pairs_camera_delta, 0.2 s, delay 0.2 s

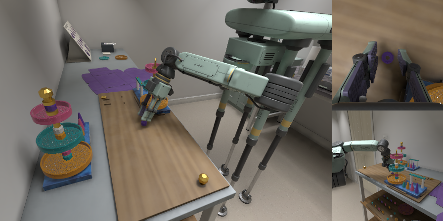R -89 15 686, -46 87 19, -59 -46 66, 34. Base. Camera 450, 7 -84 -53

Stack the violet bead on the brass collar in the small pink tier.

position x=-2 y=+19 z=+12 rotation rx=+0.0 ry=+0.7 rz=+0.4 grip=+5 | base forward=+0 left=+0 turn_left=+0.0
